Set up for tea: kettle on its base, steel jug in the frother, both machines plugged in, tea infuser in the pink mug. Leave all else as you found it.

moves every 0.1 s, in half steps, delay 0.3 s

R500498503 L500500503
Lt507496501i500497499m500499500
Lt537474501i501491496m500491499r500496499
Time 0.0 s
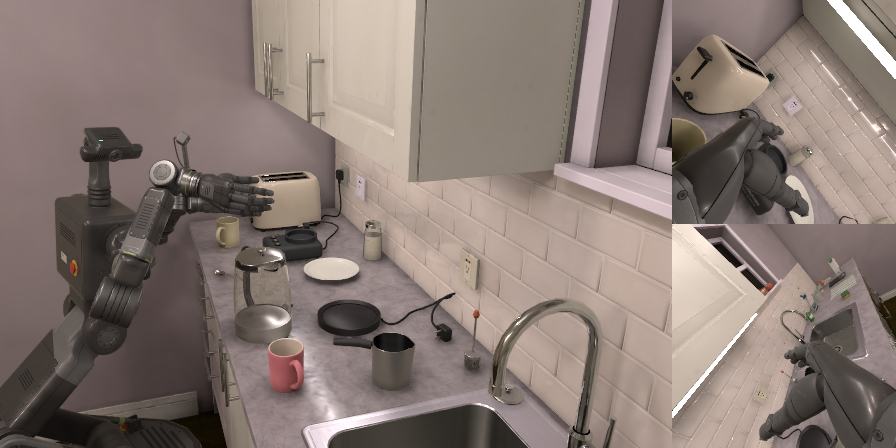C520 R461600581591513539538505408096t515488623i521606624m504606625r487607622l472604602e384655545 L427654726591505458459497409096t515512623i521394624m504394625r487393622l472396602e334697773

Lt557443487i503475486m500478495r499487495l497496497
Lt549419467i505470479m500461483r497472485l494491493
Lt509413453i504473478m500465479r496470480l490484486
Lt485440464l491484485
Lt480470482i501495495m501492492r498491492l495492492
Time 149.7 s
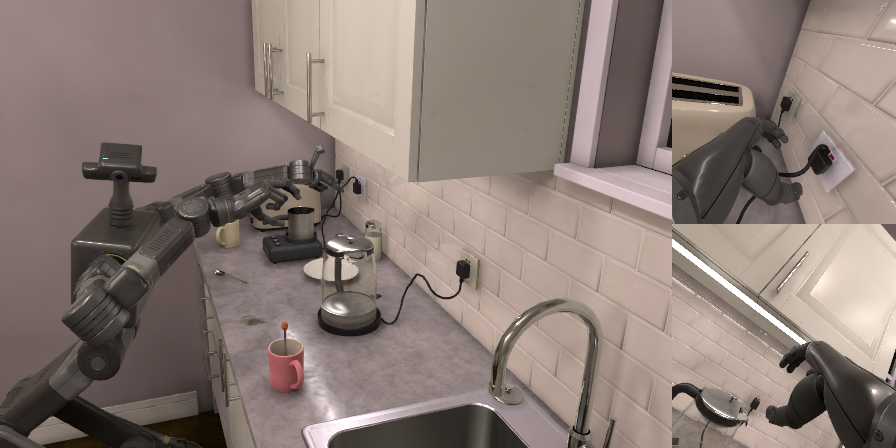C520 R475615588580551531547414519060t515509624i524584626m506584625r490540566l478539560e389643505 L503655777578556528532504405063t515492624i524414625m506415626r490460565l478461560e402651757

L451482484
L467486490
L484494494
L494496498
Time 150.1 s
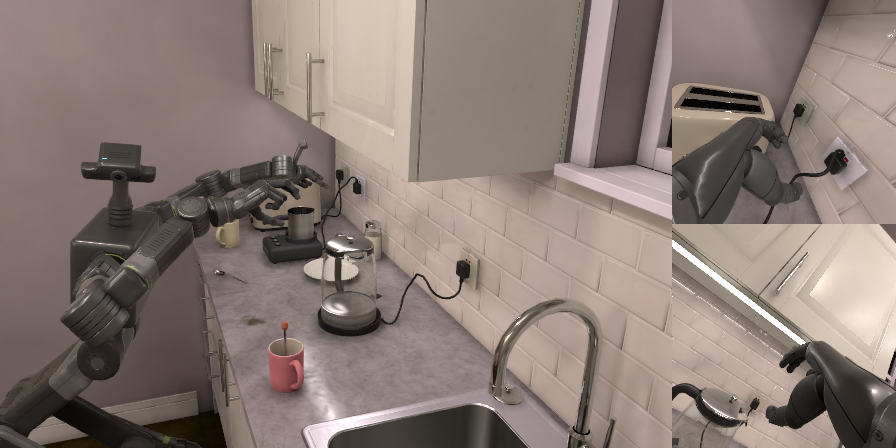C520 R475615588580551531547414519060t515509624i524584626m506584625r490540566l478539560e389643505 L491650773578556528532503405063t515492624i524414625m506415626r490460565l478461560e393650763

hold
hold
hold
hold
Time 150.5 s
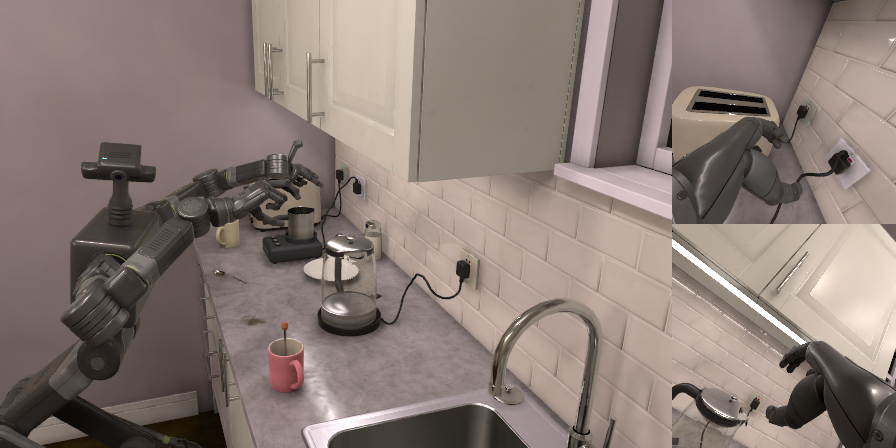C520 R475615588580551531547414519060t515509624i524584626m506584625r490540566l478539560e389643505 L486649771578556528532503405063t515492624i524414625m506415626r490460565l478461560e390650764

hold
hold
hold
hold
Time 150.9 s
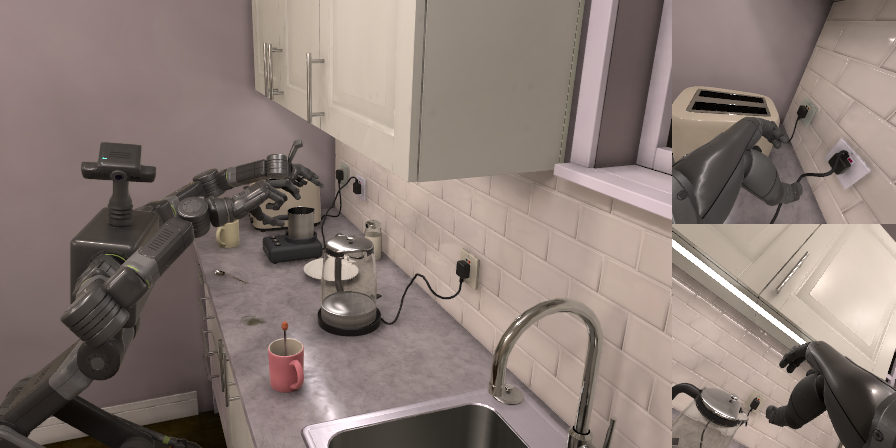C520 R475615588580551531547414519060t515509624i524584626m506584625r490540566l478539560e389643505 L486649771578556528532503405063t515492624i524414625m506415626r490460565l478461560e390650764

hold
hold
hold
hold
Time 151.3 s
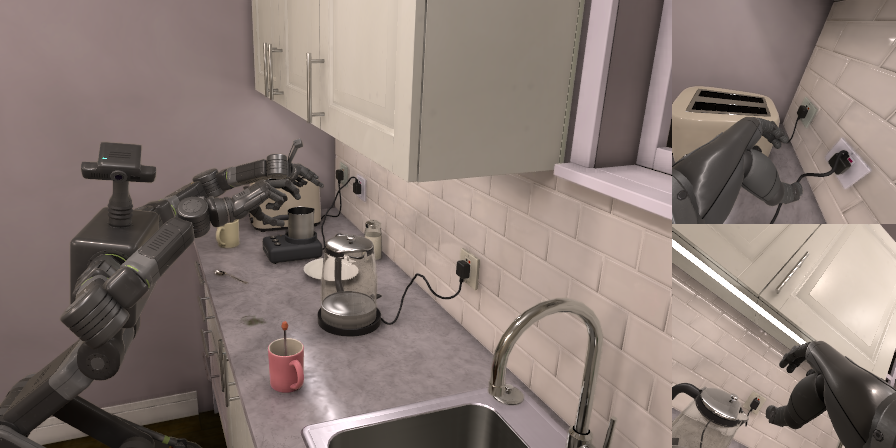C520 R475615588580551531547414519060t515509624i524584626m506584625r490540566l478539560e389643505 L486649771578556528532503405063t515492624i524414625m506415626r490460565l478461560e390650764

done
